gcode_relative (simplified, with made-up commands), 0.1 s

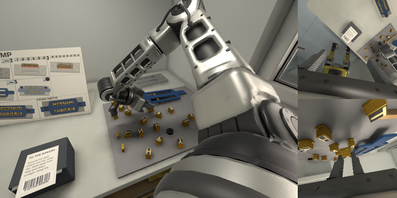R 352 -442 927, -24 -73 -64, 95 -31 0, 21. L 402 -41 1276, 0 0 -100, 0 -100 0, 110. Base. Head -55 35. Camera 91 -71 1276, 47 -67 -58, -82 -58 0

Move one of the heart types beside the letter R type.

T1 G91 G1 X8.1 Y4.9 Z-4.1 A0.0 B0.0 C0.0 S12.9
